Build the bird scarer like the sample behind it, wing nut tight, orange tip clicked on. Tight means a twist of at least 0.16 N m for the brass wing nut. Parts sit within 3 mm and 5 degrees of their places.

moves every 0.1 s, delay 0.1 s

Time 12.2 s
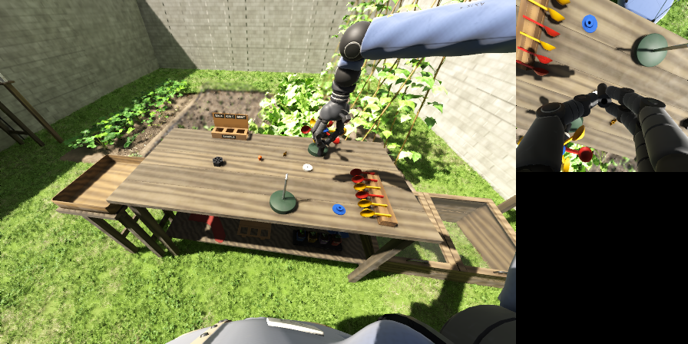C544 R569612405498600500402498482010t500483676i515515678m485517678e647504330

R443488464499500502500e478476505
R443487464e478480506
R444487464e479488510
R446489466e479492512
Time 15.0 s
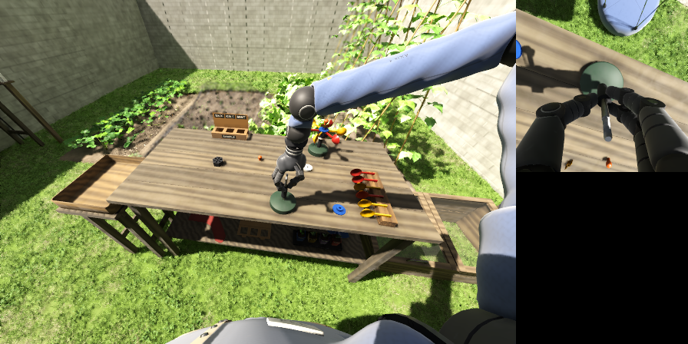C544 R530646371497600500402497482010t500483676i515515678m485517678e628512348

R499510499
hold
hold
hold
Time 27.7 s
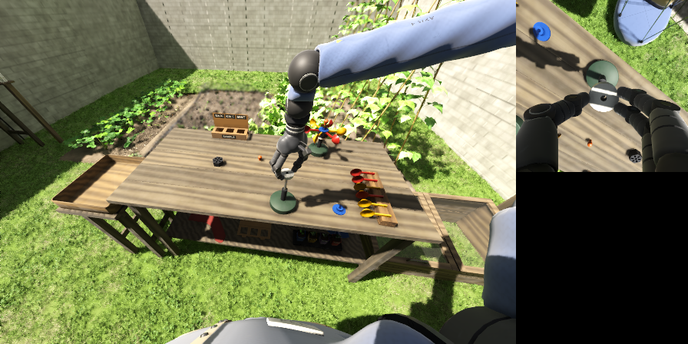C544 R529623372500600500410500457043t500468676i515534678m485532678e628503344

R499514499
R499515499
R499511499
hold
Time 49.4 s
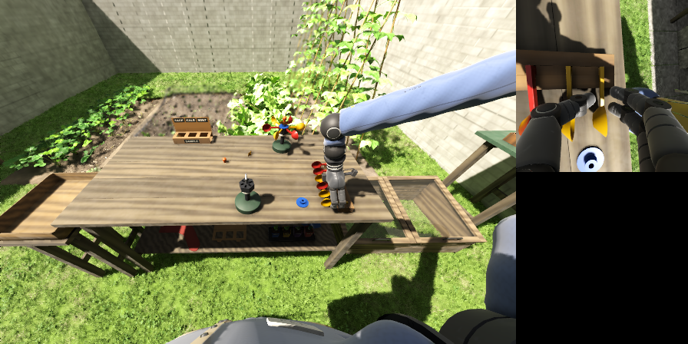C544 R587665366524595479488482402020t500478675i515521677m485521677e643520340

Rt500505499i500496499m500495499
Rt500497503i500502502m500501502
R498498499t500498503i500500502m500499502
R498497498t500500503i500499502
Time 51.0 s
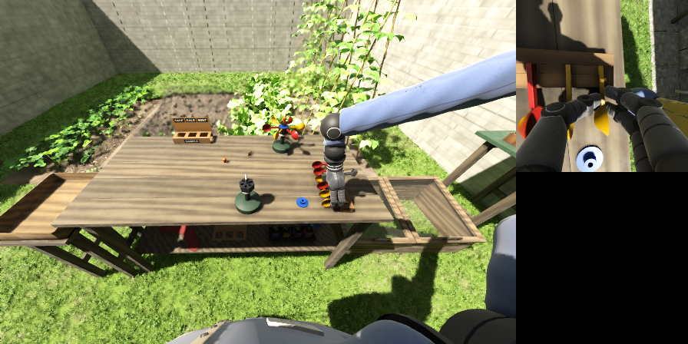C544 R587664366524595479488482402001t500488676i515512678m485511678e643520341

R499478499
R498471499
R494468499
R477466499500499500500e486481503
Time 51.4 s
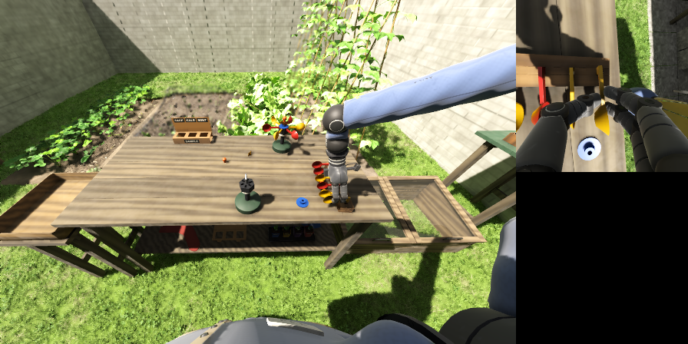C544 R586655366524595480488482402000t500488676i515511678m485511678e645516338

R458466499500497500500e472478513
R445468499500496499500e464479519
R442471499500496500500e460482520
R442472499500496500500e459483519
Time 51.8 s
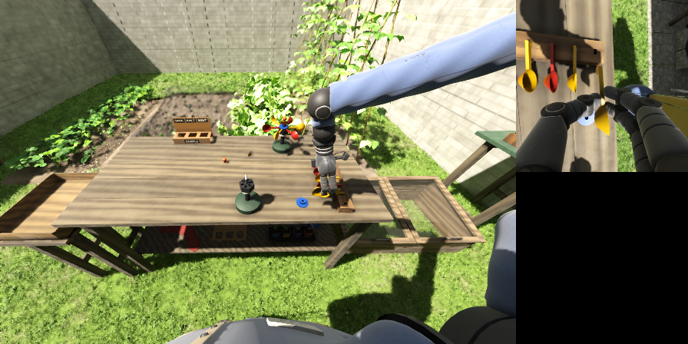C544 R568642366525595481493483402000t500488676i515511678m485511678e634507342

R442472499500496501500e458484517
R442473498500496501500e457484515
R441472499500497501500e456483513
R441472499500497501500
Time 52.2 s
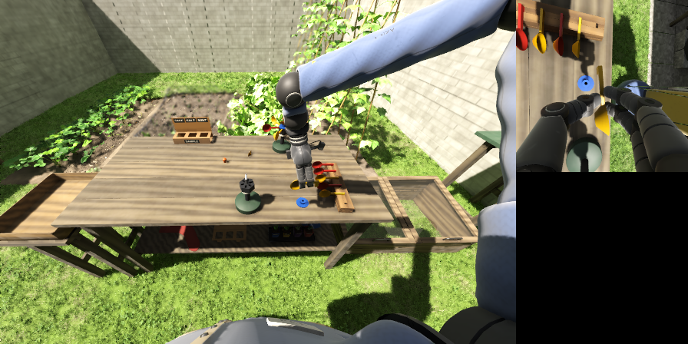C544 R543631366526595484499483401000t500488676i515511678m485511678e615498349

R442472499500496500500
R443473498500496500500e451479505
R443474498500496501500e445468497
R442477498500496501500e446474497
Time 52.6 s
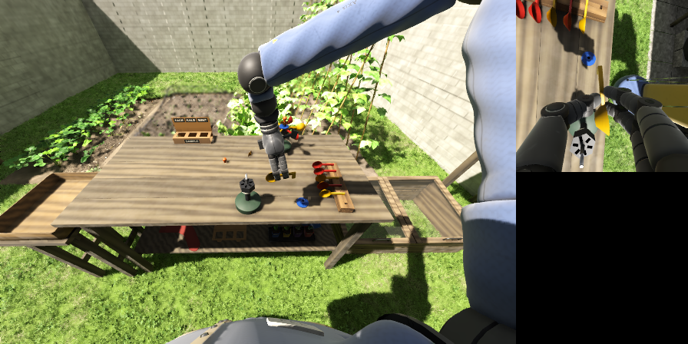C544 R519619365527595485504483401000t500488676i515511678m485511678e593489353

R440481499501496501500e449487502
R438490499501496501500e448498506
R437497499500496501500e445503507
R436501499500496501500e443506506
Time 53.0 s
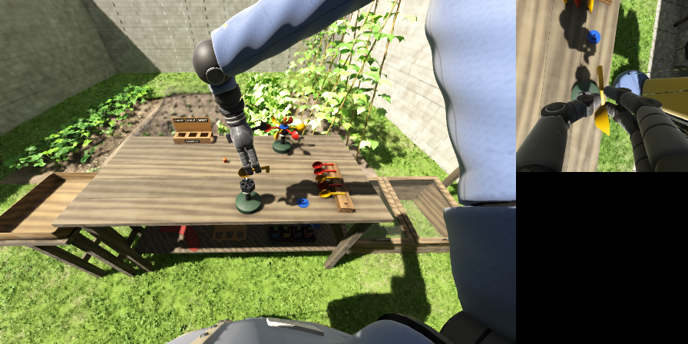C544 R493613365527595487510484402000t500488676i515511678m485511678e569481353

R438503499501496501500e444506503
R453517498501496501500e450504499
R473533499e464510502
R493537501
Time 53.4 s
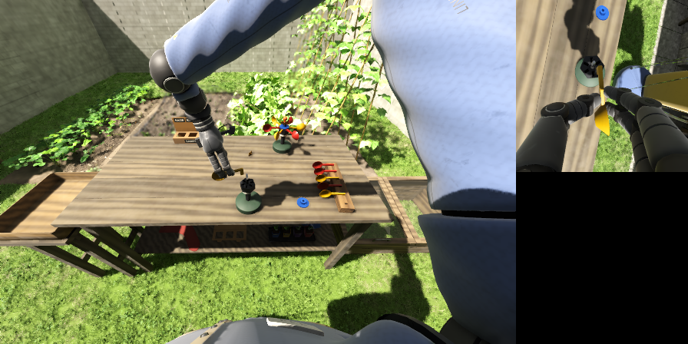C544 R471619365528595489516484403000t500488676i515511678m485511678e545482353

R507532503
R509519502
R504506499
hold
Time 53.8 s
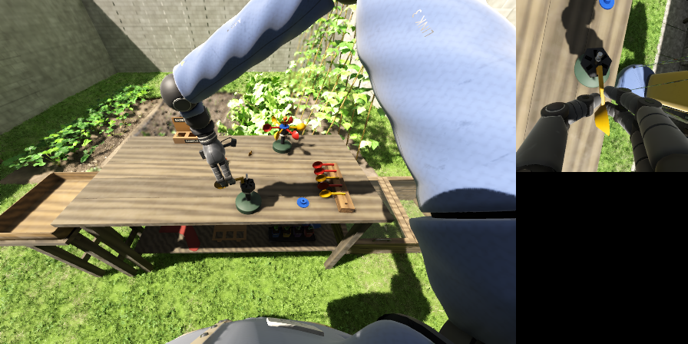C544 R471630366527596489516484403000t500488676i515511678m485511678e541489357

hold
hold
hold
R500503499500498500500
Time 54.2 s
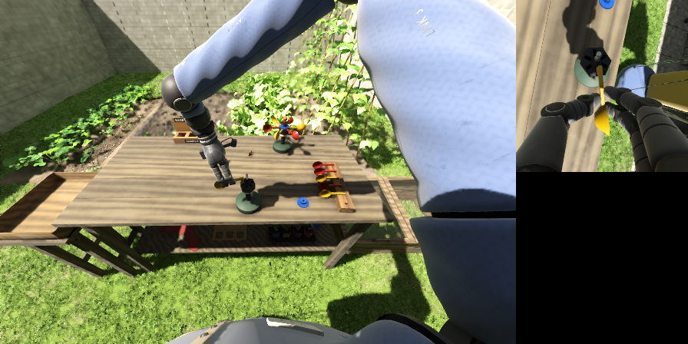C544 R472630366527596489516485403000t500488676i515511678m485511678e542489357

R500506498501496500500
R500508498
R500507499
hold
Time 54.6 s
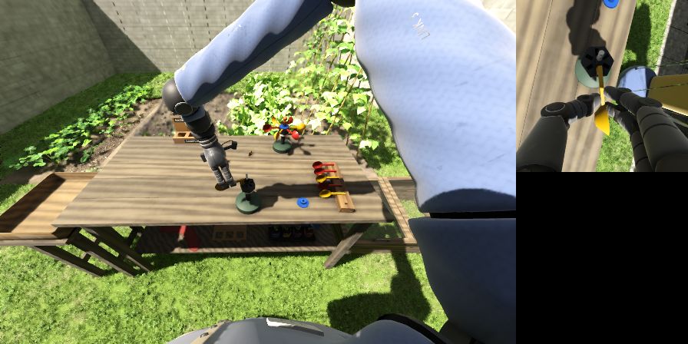C544 R472633366527596491520485403000t500488676i515511678m485511678e541490358

hold
R499499498
hold
hold
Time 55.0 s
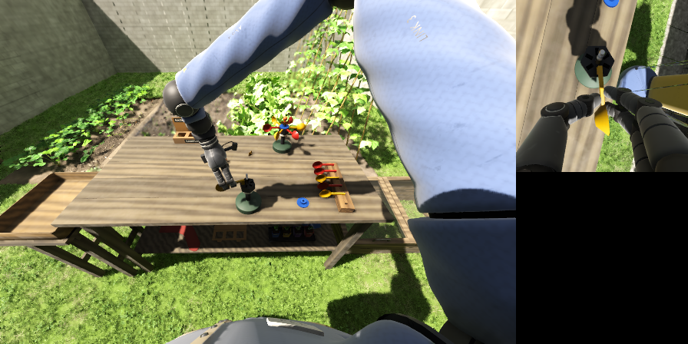C544 R472634366527596491520485403000t500488676i515511678m485511678e541491358

hold
R499505499
R499510499
R500510499
R500506500
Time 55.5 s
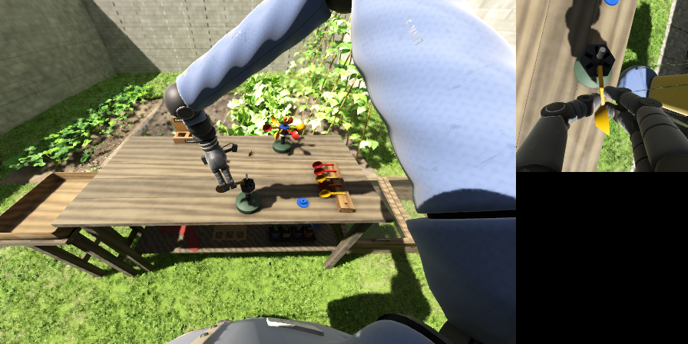C544 R472636366527596491520485403000t500488676i515511678m485511678e540493359

R499503499
hold
hold
hold
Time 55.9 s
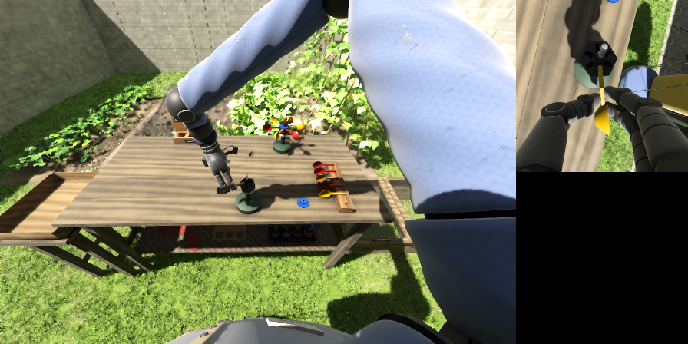C544 R472638366527596491520485403000t500488676i515511677m485511678e540494360

Rt500506497i500495498m500495498
Rt500499500i500499500m500499500
Rt500499500i500502500m500501500
Rt500498500i500503500m500503500
Rt500497500i500504500m500504500
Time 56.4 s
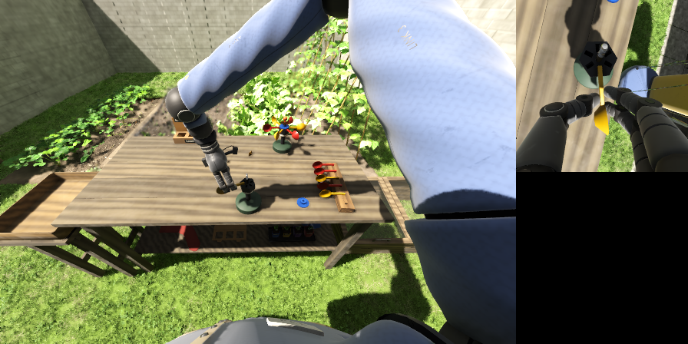C544 R472638366527596491520485403003t500486677i515512678m485512678e540494360

Rt500493500i500507500m500507500
Ri500505500
R499499499i500504500
hold
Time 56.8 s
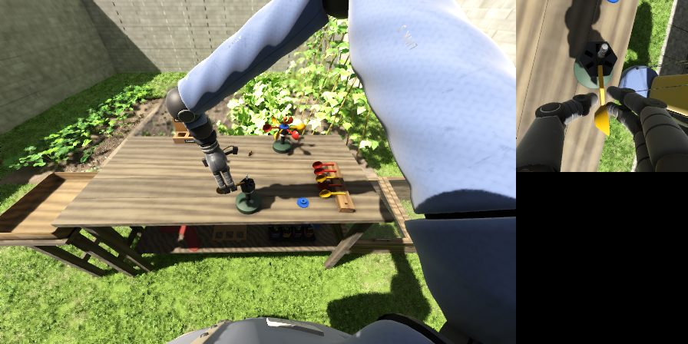C544 R472638366527596491520485403015t500480677i515518678m485518678e540494360

hold
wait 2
R499487499e500492496
R500473499e504482491
R505458499e512474487
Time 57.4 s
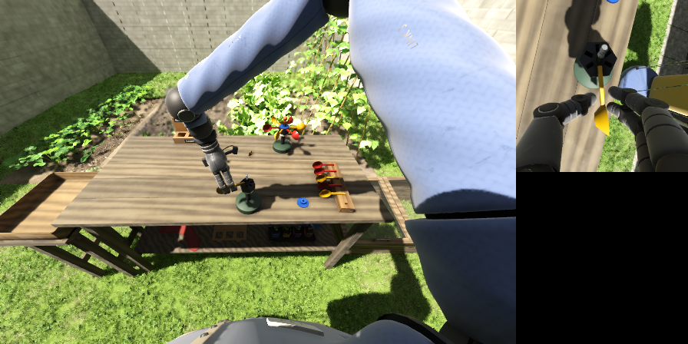C544 R472636366527596491520485403018t500479677i515520678m485520678e540493359

R515452500499501500500e522471485
R534461503499503500500e536476488
R552478505499505499500e548486493
R562493506499505499500e553495497
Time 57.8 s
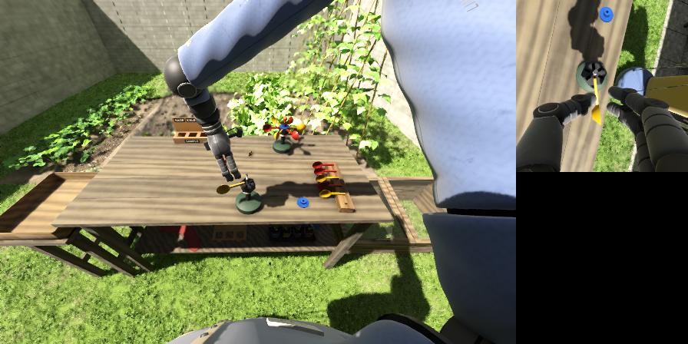C544 R480619367527596491518485403018t500479677i515520678m485520678e551481353

R563503507499505499500e553501498
R561512506499505499500e550507500
R559519506500505499500e547512501
R559521505500505499500e546514501
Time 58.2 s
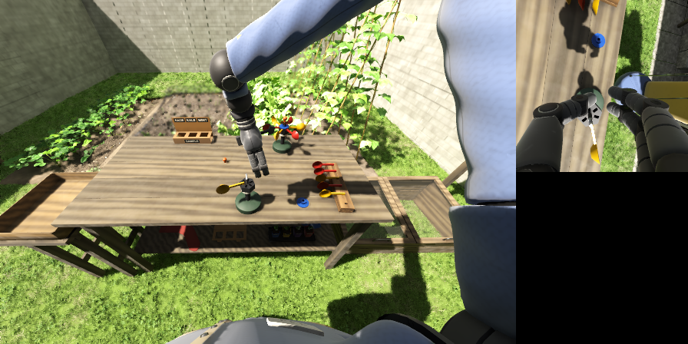C544 R506620370526596487510484402018t500479677i515520678m485520678e574480351

R559522505499505499500e545515499
R560522505499504499500e544516497
R559521506500504499500e542517496
R559520506500505499500e542516494
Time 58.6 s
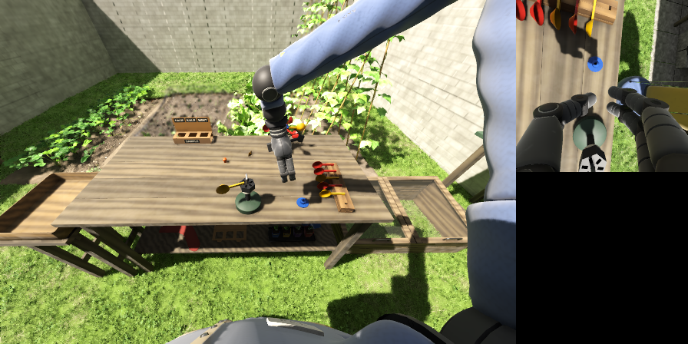C544 R533630373525595484503483402018t500479677i515520678m485520678e595486350

R559521506500505499500e542515492
R559521506500505499500
R560521506500505499500
R560521505500504499500e538518489
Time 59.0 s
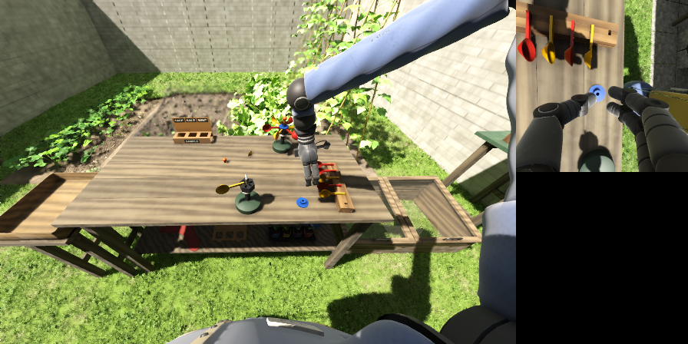C544 R559640376524595481496482402018t500479677i515520678m485520678e614492347

R558522505500504498500e534519490
R547522504500503498500e535530494
R534522503501503499500e530533497
R518514501e515519499
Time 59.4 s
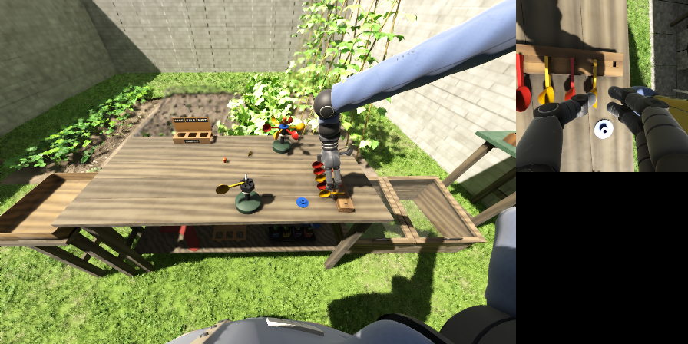C544 R583650379524595479489481402018t500479677i515520678m485520678e631502342

Re503507501
hold
hold
hold
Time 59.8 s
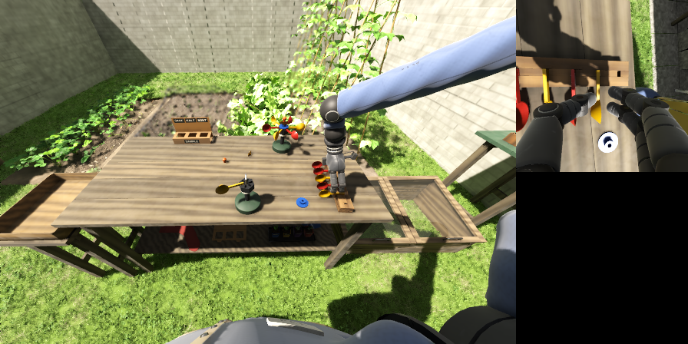C544 R587654379524595479488482402018t500479677i515520678m485520678e634506341

hold
R500514499e508525505
R500527499500501500500e510537509
R500527499e504529509
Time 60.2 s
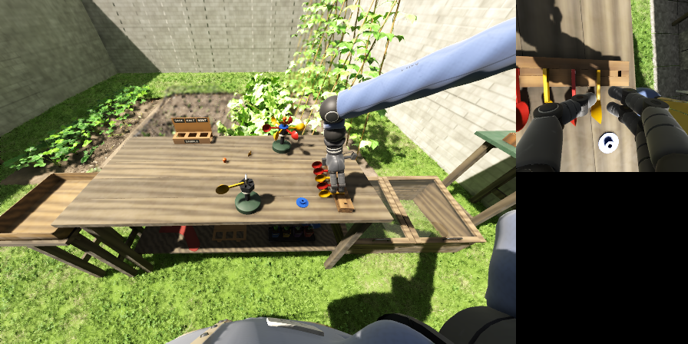C544 R587656380524595480488482402018t500479677i515520678m485520678e636510342

R498517500
R498507498
hold
hold
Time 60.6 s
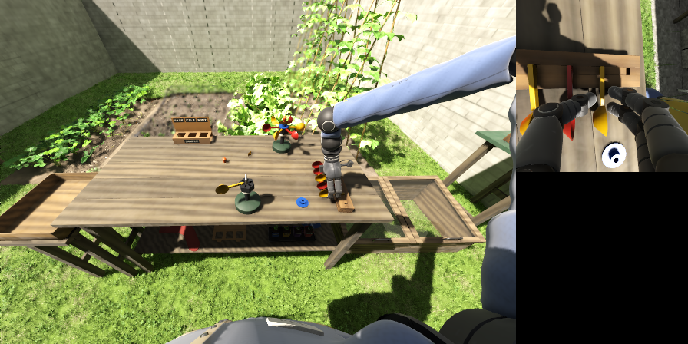C544 R587665379524595479487482403018t500479677i515520678m485520678e636517344

hold
R500499500t500504500i500497500m500495500
Rt500505500i500496500m500494500
Rt500505500
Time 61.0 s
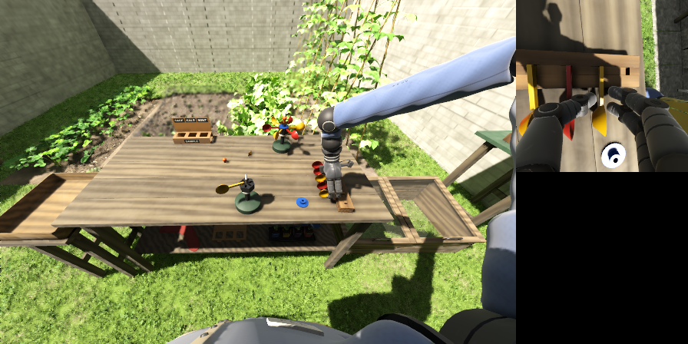C544 R588665379524595479487482403017t500480677i515519678m485519678e637517345

Rt500505500i500496500m500494499
Rt500505500i500496500m500494499
Rt500505500i500496500m500495500
Rt500499500i500496500m500501500
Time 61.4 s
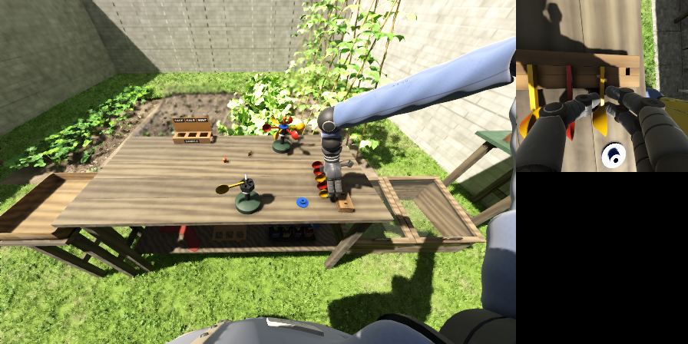C544 R588665379524595479487482403005t500486677i515514678m485512678e637517344

Rt500499499i500496500m500500499
Rt500506498i500497499m500495498
Rt500513495i500495497m500491497
hold
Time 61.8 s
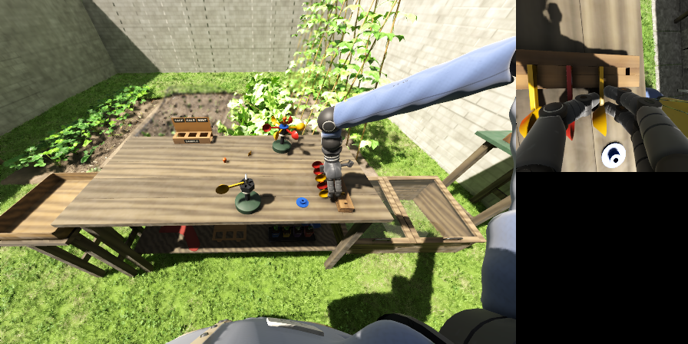C544 R588665379524595479487482403004t500485677i515512678m485512678e637517344

Ri500495498m500491497
Ri500494498
hold
Ri500493497
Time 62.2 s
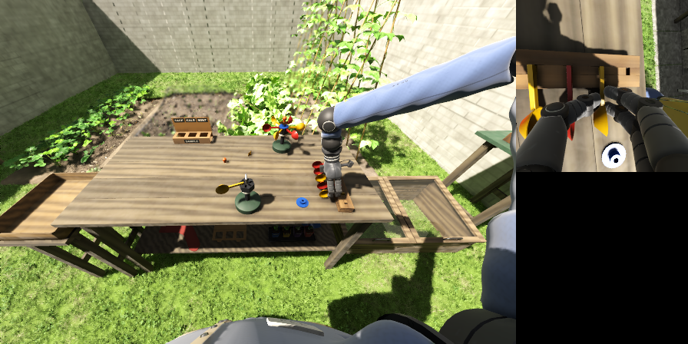C544 R588665379524595479487482403002t500488676i515512678m485511678e637517344

Rm500490496
Rt500511495
hold
R499498498i500493497
Rt500512495m500489496
hold
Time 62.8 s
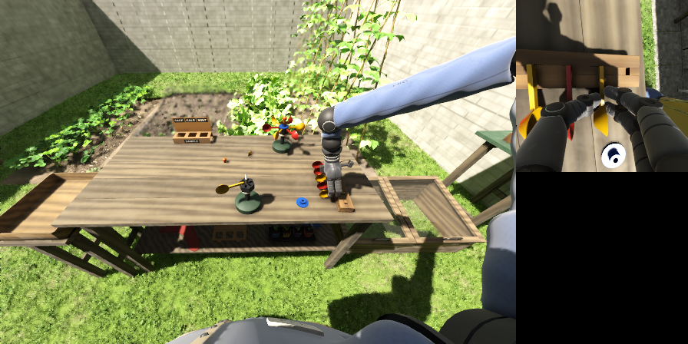C544 R588665379523595479487482403001t500488676i515512677m485511678e637517344

Ri500492497
hold
R499493499t500513495m500488495
R498484499
R498475499t500513494
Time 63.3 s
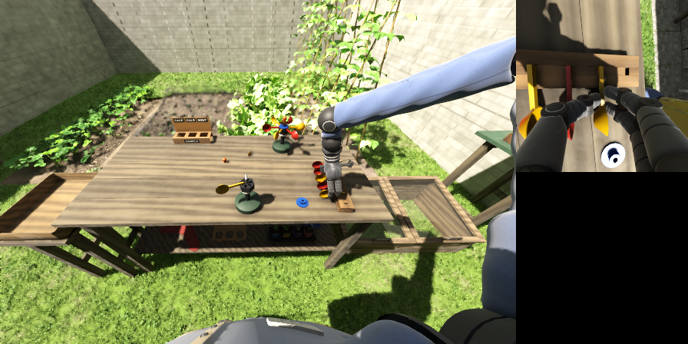C544 R588664379523595479487482403001t500488676i515512677m485511678e637517344

R498469499
R486467501500507500500
R464470504500519500500e484491508
R448476507500528500500e476497516
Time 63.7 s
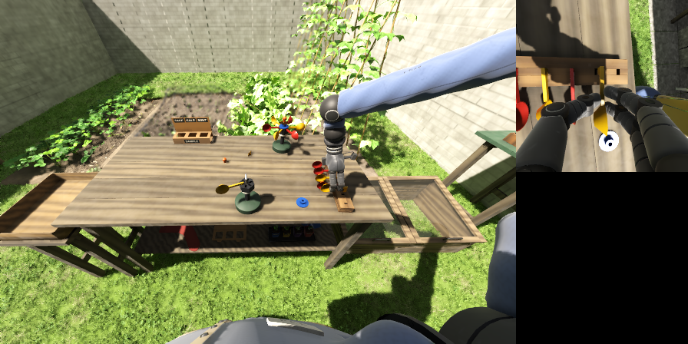C544 R585652380522595479483482403001t500488676i515512678m485511678e638511341

R440480509500532500500e476503518
R439481509500534500500e481508516
R439481508500534500500e485510514
R439482507500534501500e487512513
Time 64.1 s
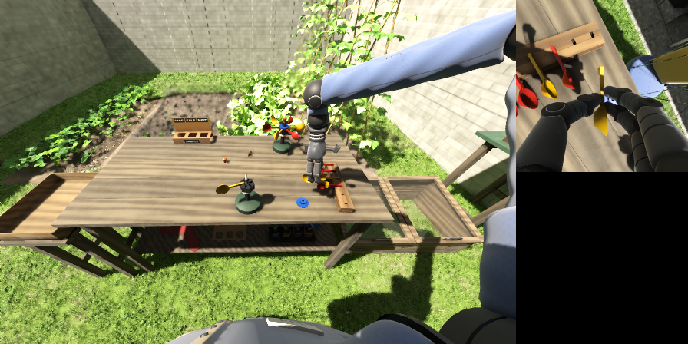C544 R561643383512595471442483420001t500488676i515512678m485511678e628510347

R439482507500534501500e488512512
R438482508501535501500e489513511
R438482508501534500500e490514511
R439481508500534500500e490514511
